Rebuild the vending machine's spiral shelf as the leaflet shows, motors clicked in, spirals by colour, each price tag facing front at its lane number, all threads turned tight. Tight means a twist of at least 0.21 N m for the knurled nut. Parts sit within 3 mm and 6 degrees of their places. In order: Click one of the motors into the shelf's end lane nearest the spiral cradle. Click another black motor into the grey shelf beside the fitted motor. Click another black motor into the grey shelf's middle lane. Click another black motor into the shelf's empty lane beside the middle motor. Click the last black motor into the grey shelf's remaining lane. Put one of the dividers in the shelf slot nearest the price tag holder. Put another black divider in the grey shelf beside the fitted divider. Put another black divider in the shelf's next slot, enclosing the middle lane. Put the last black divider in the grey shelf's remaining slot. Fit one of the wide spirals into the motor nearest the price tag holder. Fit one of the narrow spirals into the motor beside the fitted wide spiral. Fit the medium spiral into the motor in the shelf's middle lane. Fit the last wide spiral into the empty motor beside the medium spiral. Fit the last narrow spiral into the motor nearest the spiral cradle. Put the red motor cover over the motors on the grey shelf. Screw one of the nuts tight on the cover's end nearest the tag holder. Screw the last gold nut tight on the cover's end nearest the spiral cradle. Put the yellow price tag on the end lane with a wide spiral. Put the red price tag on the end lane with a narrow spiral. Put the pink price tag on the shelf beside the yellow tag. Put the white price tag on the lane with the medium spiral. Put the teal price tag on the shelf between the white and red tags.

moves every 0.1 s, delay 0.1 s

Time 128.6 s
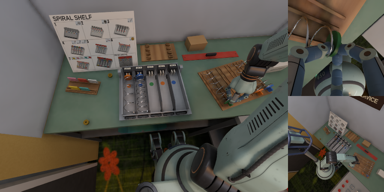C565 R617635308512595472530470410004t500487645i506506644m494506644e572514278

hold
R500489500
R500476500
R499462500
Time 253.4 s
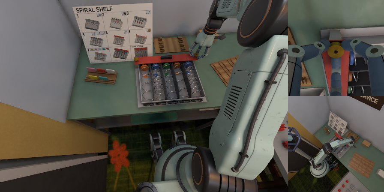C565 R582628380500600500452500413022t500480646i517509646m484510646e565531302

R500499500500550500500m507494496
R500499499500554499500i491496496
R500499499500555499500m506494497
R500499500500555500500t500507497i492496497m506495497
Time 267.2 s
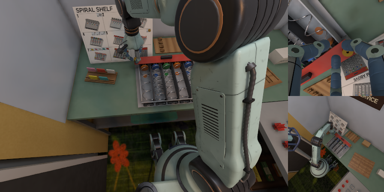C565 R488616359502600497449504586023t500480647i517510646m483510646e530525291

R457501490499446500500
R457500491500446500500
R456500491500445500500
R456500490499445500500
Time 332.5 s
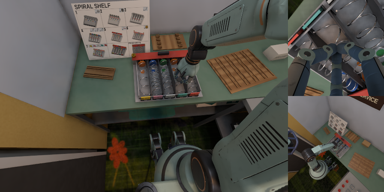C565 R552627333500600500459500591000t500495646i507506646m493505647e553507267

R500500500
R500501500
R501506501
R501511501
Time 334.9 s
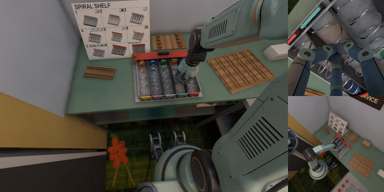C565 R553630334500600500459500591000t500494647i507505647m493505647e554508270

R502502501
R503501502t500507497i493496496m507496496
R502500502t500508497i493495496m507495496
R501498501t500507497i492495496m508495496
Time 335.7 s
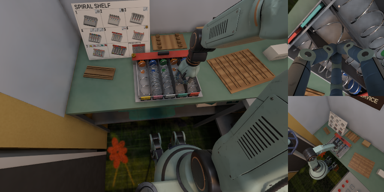C565 R554629334500600500459500591000t500495647i506505647m494505647e554508270

Rt500511494i487491491m513491491
R500500500t500512494i486490491m514491491
Rt500513493i485490490m515490490
R500501500t500514492i484489489m516489489
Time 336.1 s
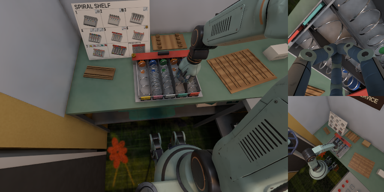C565 R554627334500600500459500591000t500495647i506505647m494505647e554508268

R498506499500500501500t500511493i487491491m513491491
R496510498t500504497i495496497m504496497
R497510498t500503498i497497498m503497498
R498508499
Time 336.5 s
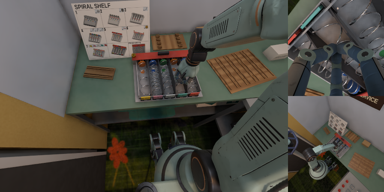C565 R553630334500600500459499591000t500494647i506505647m493505647e554508269

R500504500t500504498
R502502501
R503501502t500508497i493495496m507495496
R503501502
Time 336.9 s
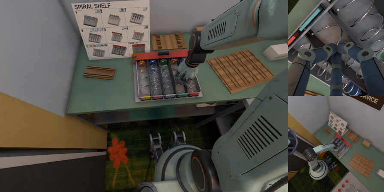C565 R553631334499600500459499591000t500494647i507505647m493505647e554509271

R502499501t500507497
R501497501t500507496i491494495m509494495
R500492501t500509495i490493494m510493494
R500488500i489492493m511492493
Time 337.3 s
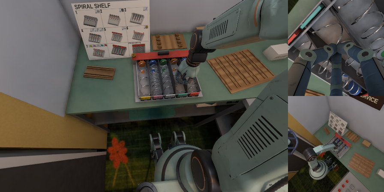C565 R554630334499600500459499591000t500495647i506505647m494505647e554509270

R500491500t500510494i488492492m512492492
Rt500511494i487491492m513491492
Rt500512494i486490491m514491491
R500500500t500513493i485490490m515490490
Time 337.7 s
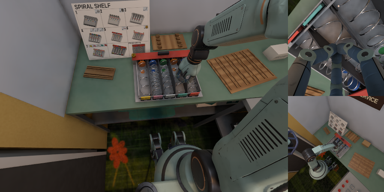C565 R554627334499600501459499591000t500495647i506505647m494505647e554508268

R500497499500499500500t500510495i489492493m511492493
R500483500500496500500t500498498i499499497m501499497
R499466500500491500500t500477501i518510501m482510501
R498452499500484500500t500466500i528516500m472516500
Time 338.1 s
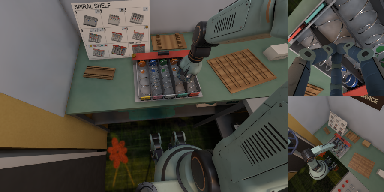C565 R554622334499600501455499589000t500493646i507505646m493505646e554507266

R496445497499477500500t500467500i529516501m471516501
R491442495499473500500
R486444492500473500500
R476453486500473500500t500499500i503501500m498501500
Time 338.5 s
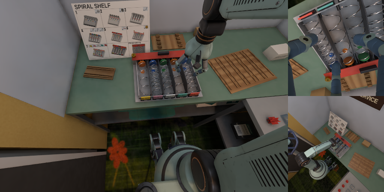C565 R550595332500600501424499565070t500457647i537521647m463521647e554503250

R469466482499475500500
R472487484499483500500
R480506488499491500500
R489510494499496501500
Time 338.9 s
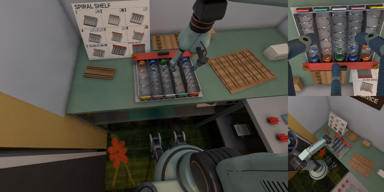C565 R540587325500600501410500544070t500457647i538522647m463521647e555502243

R496504498
hold
R500500500500500500500
R503501501t500506500i494497500m506497500
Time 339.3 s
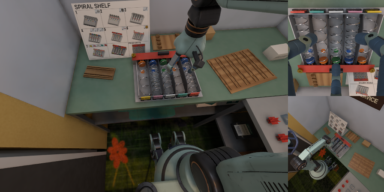C565 R538589324499600500409500542070t500457647i538522647m463521647e556502243

R515506507500504500500t500512500i489494500m511494500
R528514514500509500500t500512500i489494500m511493500
R532531516500516500500t500508500
R529549514500522500500t500505499i494496498m506496498
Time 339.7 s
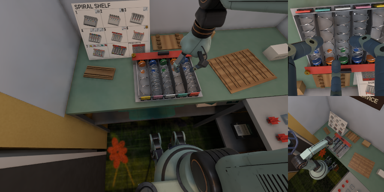C565 R546594328499600500414499550047t500469647i528516647m473516647e555502246

R521560510500525499500t500504500i496497500m504498500
R512562505500524499500t500505499i494496498m506497498
R506555502501519499500t500502500i498499500m501500500
R502542500501512499500
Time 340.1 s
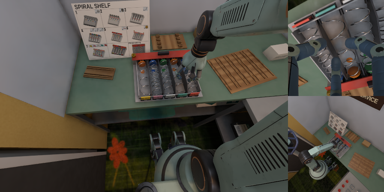C565 R554619332499600499436500577034t500474646i522512646m479512646e554505260

R500525499501506500500i501501501
hold
hold
hold
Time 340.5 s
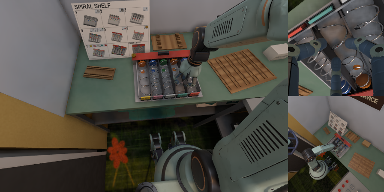C565 R554628332499600500442500582035t500474646i522513647m478513646e554507267

R500504500
R501508501500500499500
R501509501
R501508500
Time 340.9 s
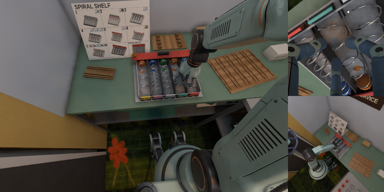C565 R554630332500600500442500582036t500474646i522513647m478513646e554508268

R502505500
R503501500
R503500500
R503500500
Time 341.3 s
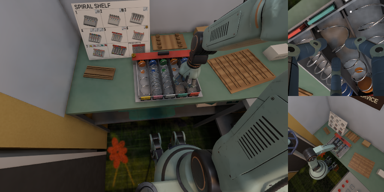C565 R555631332500600500442500582036t500474646i522513647m478513646e554508270

R502500500
R502500500
hold
hold
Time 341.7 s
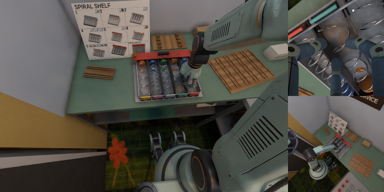C565 R556631332500600500442500582036t500474646i522513647m478513646e554508270

hold
R499498500
R498494500
R498487500
R498481500t500493500i505503500m494503500
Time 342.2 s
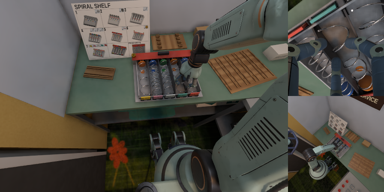C565 R556629332500600500442500582036t500474646i522513647m478513646e554508268

R495475498500497500500t500483500i515509500m485509500
R491471497500493500500i514508500
R487468494500489500500t500490500
R483464492500485500500m496502500
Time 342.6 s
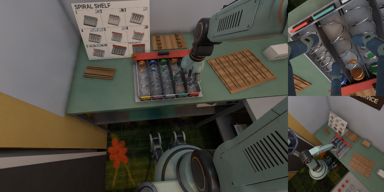C565 R553618331500600501437500577065t500459646i535520647m465520646e554505262

R480463492499483500500
R480463492499483500500
R480463492499483500500
R481463491499483500500
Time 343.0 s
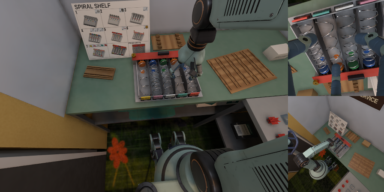C565 R545602327501600501420500559070t500457646i537521647m463521646e554503250

R483468493499486501500
R487476495499489501500
R493487497
R498495499500498500500
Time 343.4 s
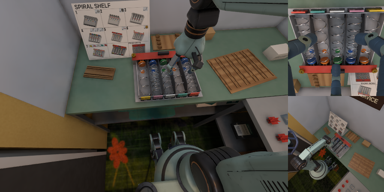C565 R538589324500600500410500543070t500457646i537521647m463521646e556502243

hold
hold
hold
hold
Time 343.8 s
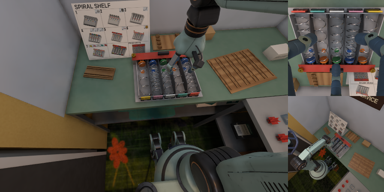C565 R538589324501600500409500542070t500457646i537521647m463521646e556502243

hold
hold
hold
hold
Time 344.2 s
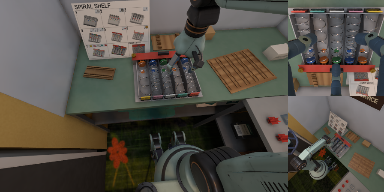C565 R538589324500600500409500542070t500457646i537521647m463521646e556502243

done
